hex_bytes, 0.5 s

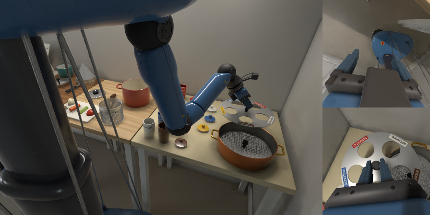R 425 455 758, 64 77 7, 10 1 -99, 23. L -484 564 633, 0 100 0, 100 0 -5, 94. Base. Camera 627, 0 53 85, 100 -1 0

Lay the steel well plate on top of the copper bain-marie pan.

5EAB4B72D7FA808802DB6800800800800800800000800800800
